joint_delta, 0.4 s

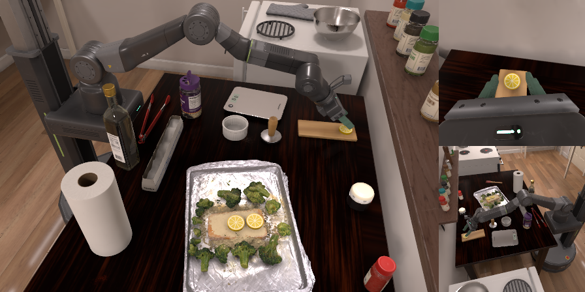R joints -4 74 26 13 35 162, 961 25 66, 69 18 -70, 25 -97 0, 60. Torso joints 365. Base. Camera 734 -954 786, -16 71 -68, 98 22 0

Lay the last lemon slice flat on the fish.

R498539473504484496493 B500500500
